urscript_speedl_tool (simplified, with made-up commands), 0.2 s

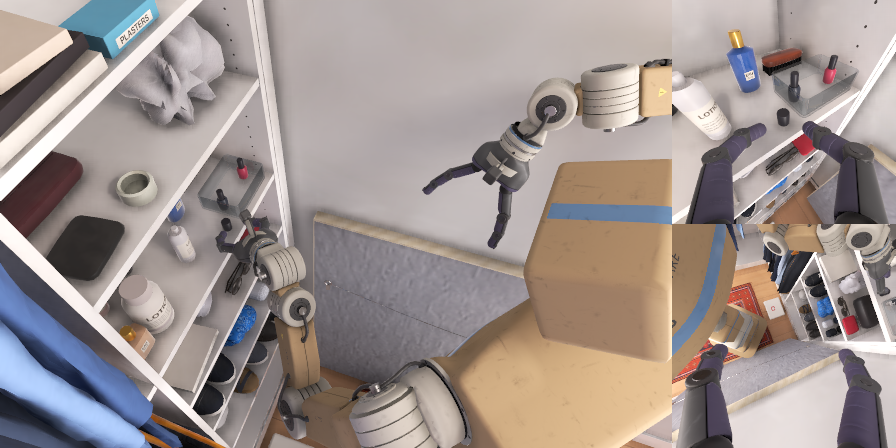R 227 640 492, -40 90 -18, -72 -19 66, 126, tips 0 -74 146, 0 74 147. L -219 815 582, -53 47 71, 80 0 60, 42, tips 0 30 146, 0 -29 147. Camera 2033, 0 81 59, 100 0 0

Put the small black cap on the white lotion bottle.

right: speedl(in_tool([0.001, 0.002, 0.001, 0.00, 0.00, 0.00]), a=5)
right: rq_move(0)
right: set_thumb([0.000, 0.000, 0.000])
right: set_index([0.000, 0.000, 0.000])
left: speedl(in_tool([-0.034, 0.003, 0.156, 0.08, 0.14, -0.03]), a=5)
left: rq_move(184)
left: set_thumb([0.000, -0.010, -0.002])
left: set_index([0.000, 0.022, -0.007])
